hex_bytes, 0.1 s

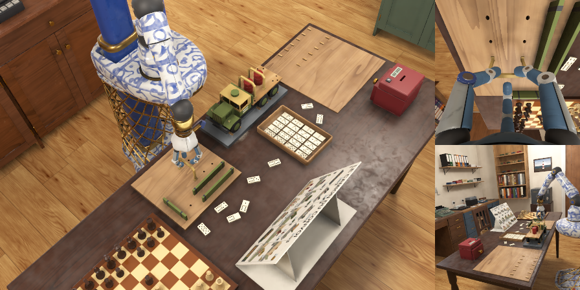R -196 1297 902, -6 100 -7, 32 -5 -95, 28, tips 0 -22 146, 19 11 147, -19 11 147. Base. Camera 1398, -5 80 60, 100 6 0

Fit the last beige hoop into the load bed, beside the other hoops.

8027FF813800800800CED800800800800800800800800800800800800
